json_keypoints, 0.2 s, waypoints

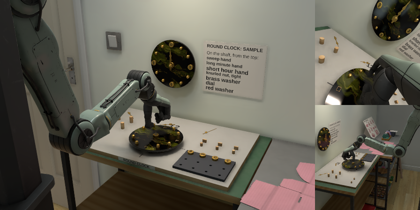R 632 -162 922, 0 0 -100, 94 -35 0, 14, tips 22 33 129, 23 80 131, 8 52 89, -13 49 79. Base. Camera -572 -467 1517, 90 22 -38, 23 -97 -2
{"arm": {"points": [631.7, -162.3, 1041.8, 615.8, -156.0, 921.8, 647.5, -168.0, 921.8], "thumb": [22.2, 33.0, 128.5], "index": [22.9, 79.9, 130.9], "middle": [8.0, 52.2, 89.5], "ring": [-13.4, 48.5, 79.3]}, "base": [0.0, 0.0, 0.000]}

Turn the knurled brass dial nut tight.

{"arm": {"points": [623.1, -165.0, 1041.7, 608.3, -156.2, 921.7, 637.9, -173.1, 921.7], "thumb": [22.3, 32.7, 128.6], "index": [22.7, 79.9, 130.8], "middle": [8.0, 52.0, 88.9], "ring": [-13.5, 48.5, 79.4]}}
